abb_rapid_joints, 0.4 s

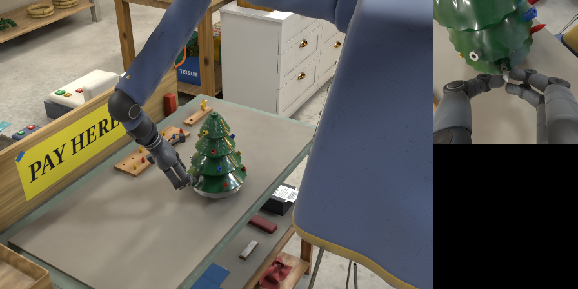R joints 95 10 -134 92 -74 15 32, 669 -160 89, -26 -41 -87, -72 68 -11, 3, tips 0 -13 158, 15 15 160, -15 10 160. Torso joints 865. Base. Camera -152 899 1070, 46 -70 -54, -85 -53 -3
MoveAbsJ [95.2,9.6,-134.2,91.5,-74.2,14.5,31.9], vmax, fine, tool0;
g_MoveTo 3.4;
Set_thumb [0.0,-13.4,158.2];
Set_index [15.2,14.9,160.3];
Set_middle [-15.2,10.1,159.9];
Set_torso [865.5];
Set_base [0.0,0.0,0.0];

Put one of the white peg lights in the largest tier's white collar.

MoveAbsJ [95.0,9.5,-134.4,91.4,-74.4,14.5,32.0], vmax, fine, tool0;
g_MoveTo 2.5;
Set_thumb [0.0,-13.5,157.5];
Set_index [15.2,13.9,160.0];
Set_middle [-15.2,9.9,159.9];
